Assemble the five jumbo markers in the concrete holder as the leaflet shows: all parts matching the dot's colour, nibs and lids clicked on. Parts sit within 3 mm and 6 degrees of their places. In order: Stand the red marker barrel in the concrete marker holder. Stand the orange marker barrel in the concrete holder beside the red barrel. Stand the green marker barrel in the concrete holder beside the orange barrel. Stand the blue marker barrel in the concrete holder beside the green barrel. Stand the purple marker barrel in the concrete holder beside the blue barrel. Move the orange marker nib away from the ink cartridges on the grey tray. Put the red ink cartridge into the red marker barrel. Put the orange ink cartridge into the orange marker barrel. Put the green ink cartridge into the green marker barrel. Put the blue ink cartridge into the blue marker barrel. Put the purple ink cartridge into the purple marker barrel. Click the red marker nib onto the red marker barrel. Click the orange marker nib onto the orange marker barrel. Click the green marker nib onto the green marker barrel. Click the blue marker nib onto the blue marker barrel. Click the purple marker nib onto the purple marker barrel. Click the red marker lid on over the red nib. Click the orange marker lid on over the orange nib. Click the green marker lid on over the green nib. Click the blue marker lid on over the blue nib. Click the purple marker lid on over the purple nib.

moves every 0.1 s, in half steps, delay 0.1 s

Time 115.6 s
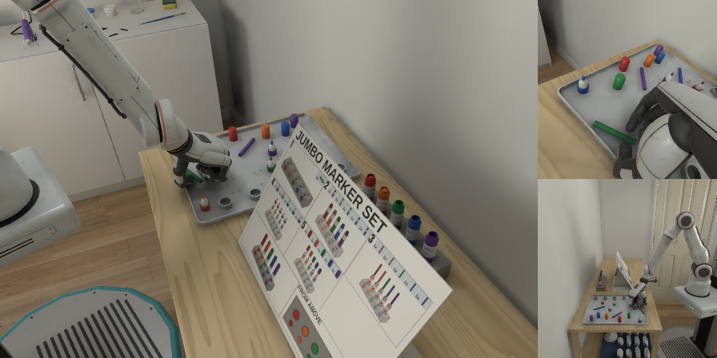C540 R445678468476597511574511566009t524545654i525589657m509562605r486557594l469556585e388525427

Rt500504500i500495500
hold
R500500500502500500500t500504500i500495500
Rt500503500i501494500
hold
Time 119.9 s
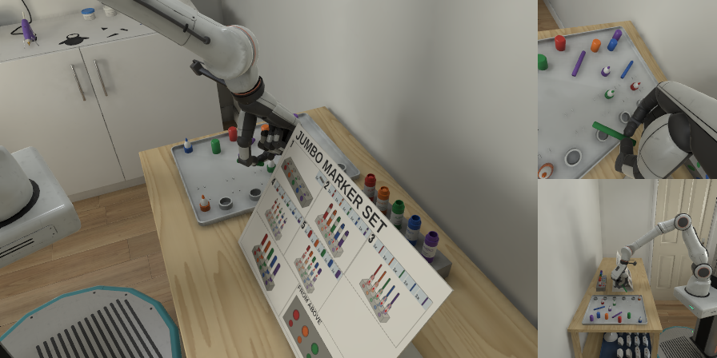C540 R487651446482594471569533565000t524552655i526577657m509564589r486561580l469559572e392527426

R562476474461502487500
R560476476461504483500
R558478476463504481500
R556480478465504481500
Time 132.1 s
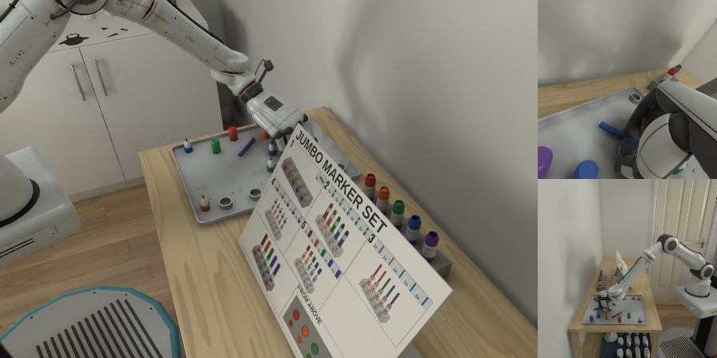C540 R510678492524597497570481431000t525551654i526580657m509562605r486557594l470556584e407555466

Rt500499500i500499500
Rt500501499i500498498m500500499r500500499l500500499
Rt501502498i501496497m500500495r500500496l500500496
Rl501500496
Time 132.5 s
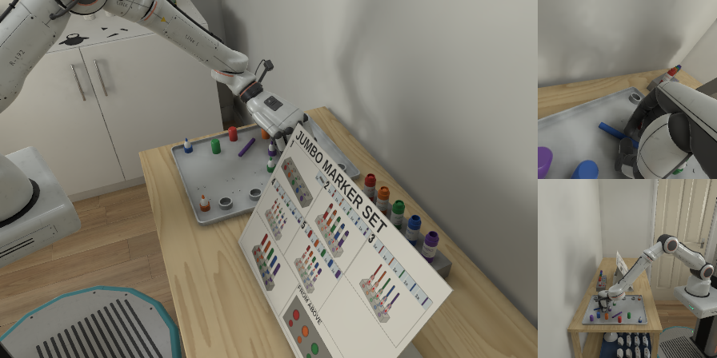C540 R510678492524597497570481431000t525552655i526579657m509562605r486557594l470556584e407555466

Rt500504499m500500495r500500496l501501496
Rm500500496r500500496l501501496
Rm500500496r500500496
R500498498m500500496r500501496l500501497
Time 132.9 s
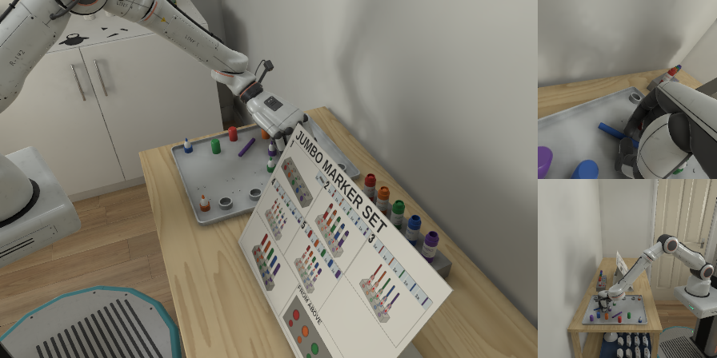C540 R510678492524597496570481431000t525552654i526578657m509562599r486557588l470557579e407555466

R500490498m500500496r500501496l500501497
R500482498
R498478500m500501497r499501497l500501498
R498480500
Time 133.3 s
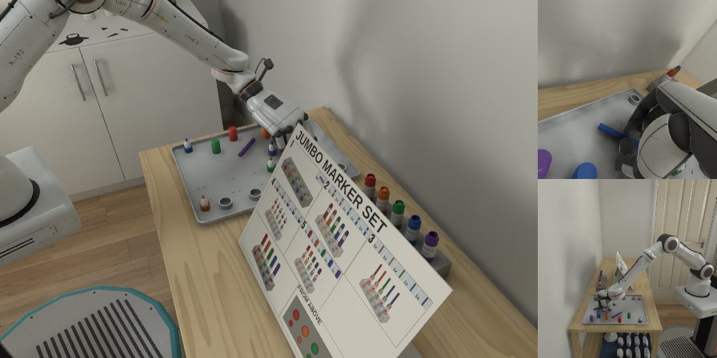C540 R510676492524597497570480431000t524552655i526578657m509562594r486558583l470558575e406554465

Rr499502499
R500494498
hold
hold
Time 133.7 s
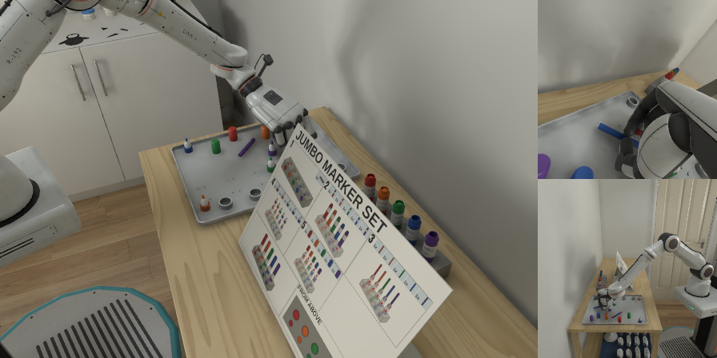C540 R510674492524597496570481431000t524552655i526578657m509563592r485560582l469559574e406553465

R500478496t501504498i501496498
R505456488502502496500t501507497i501493497
R514438467504506494500t501509496i501492496m500501499r500501499
R524434446502508494500i501491496m500501498r500501498l500501499
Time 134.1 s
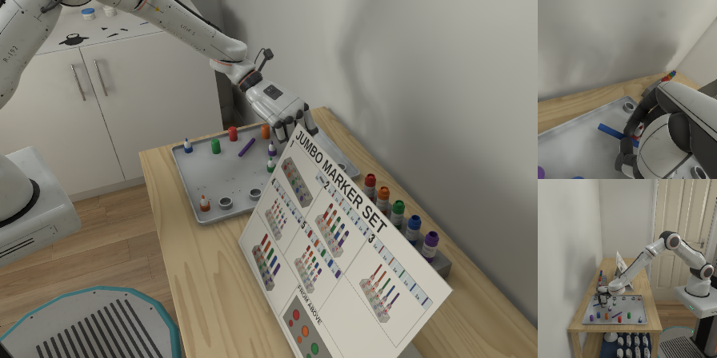C540 R511668491525597497569480430000t525553654i527578657m509563592r485560582l469559574e404551463

R535434432494502498500t501508496i501492496
R542440425486496499500t501507497i501493497m500500498r500501498
R542448425478488502500t501508496i501492496l501500499
R539456431470484506500t502509496
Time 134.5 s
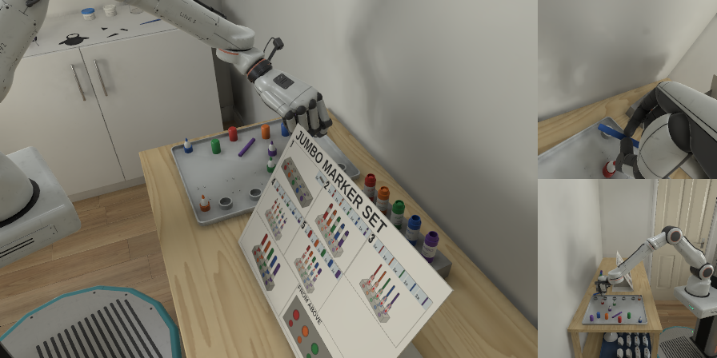C540 R519654475527596492569475432000t524553655i526578657m509564589r486561580l469560573e403544455

R537462438468482506500i502491495
R534468442468482506500
R532472444467482508500
R530476448467484510500
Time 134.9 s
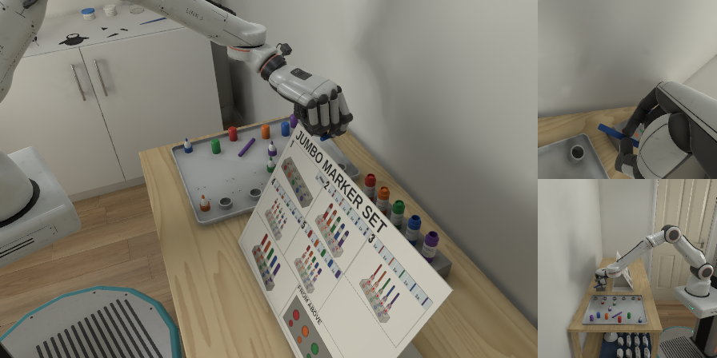C540 R527647461523593472579465449000t525553655i526577657m509564589r486561580l469560572e405543450

R528476450467484510500
R528480452467484508500
R527480454467486508500
R527482454467486510500
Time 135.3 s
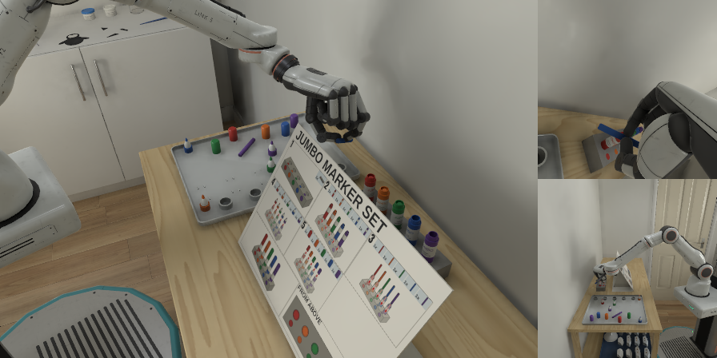C540 R534642449521586453587462469000t525553655i526577657m509564589r486561579l469560572e408545448

R525484454467486512500
R526486452465486512500
R525486454467488512500
R527488454467488512500
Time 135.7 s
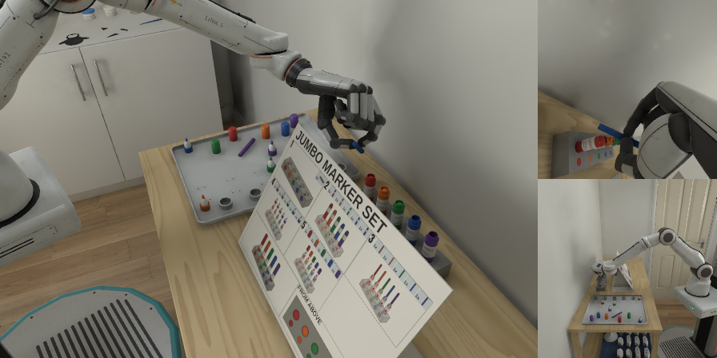C540 R540638438519573434593465487000t525553655i526577657m509564589r486561579l469560572e412548446

R528490452467490512500
R528490450467490512500
R528490448467490512500
R528490446467492514500
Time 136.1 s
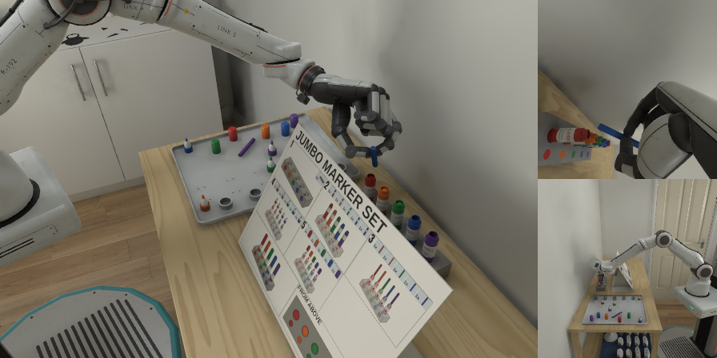C540 R546635426517557419597474502000t525553655i526577657m509564589r486561579l469560572e416552444

R530492444465494514500
R532494440465494514500
R535498434467496514500
R537500430467496512500
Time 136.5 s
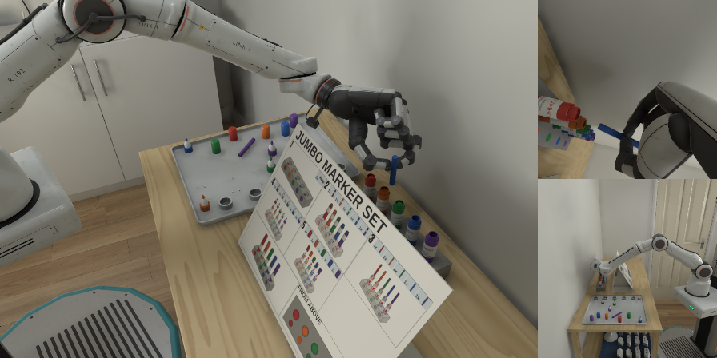C540 R553633413515536408599487511000t525553655i526577657m509564589r486561579l469560572e422559442

R535506434471498510500
R530510442477500506500
R517512465488500503500
R505514486494498500500
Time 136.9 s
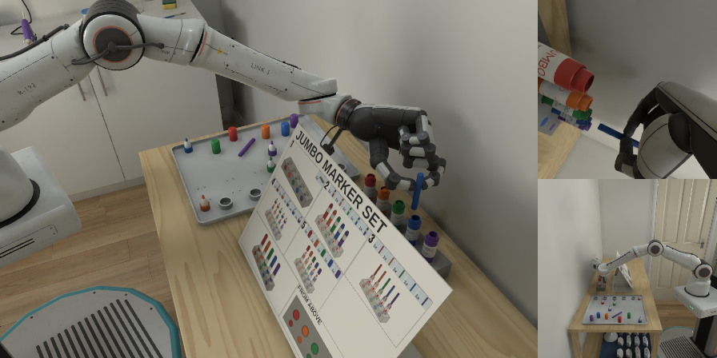C540 R561634399512519403599497512000t525553655i526577657m509564589r486561579l469560572e429570438

R500506500
Rt501507497i501494497
Rt500504498i500496498
Rm500500501
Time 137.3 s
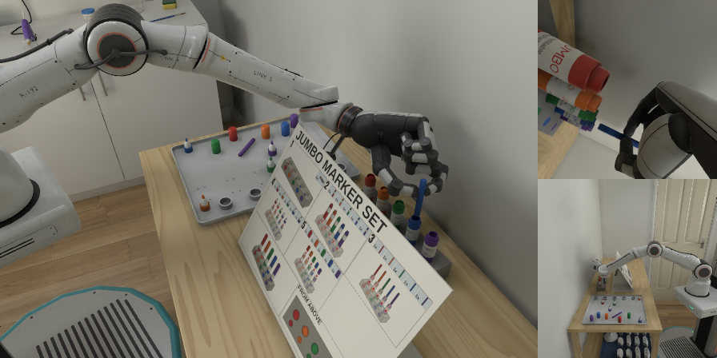C540 R561635398513518402599497513000t525553655i526577657m509564589r486561579l469560572e430573437

Rl500500501
hold
R496498502
hold
hold
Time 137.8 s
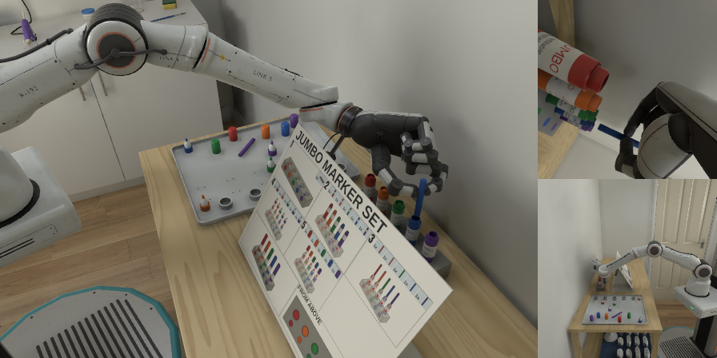C540 R561635398513518402599497513000t524552655i526577657m509564590r486561580l468560573e430572437

hold
R498500504
R498502506
R498502504
hold
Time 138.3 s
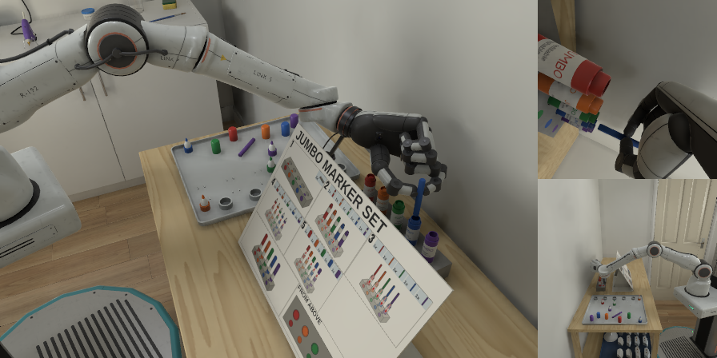C540 R561636399513518402599497513000t524552655i526577657m509564590r486561580l468560573e430573437

hold
R498502500
R498508500
R498510500
R498508500
